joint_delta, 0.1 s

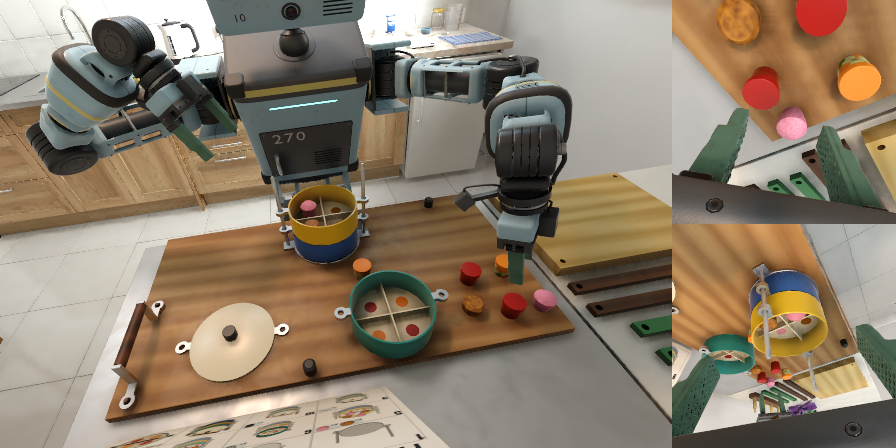R joints 113 58 -40 131 -63 94 -172, 352 -184 1139, 16 50 -85, -95 30 0, 110. L joints 127 36 -97 70 83 -88 79, 660 313 975, 18 17 -97, -71 71 -1, 56. Torso joints 392. Base. Camera 973 -30 1410, -75 8 -66, 16 98 -7

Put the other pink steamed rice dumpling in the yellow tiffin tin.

R499500500500500500500500 L489497478426490540440500
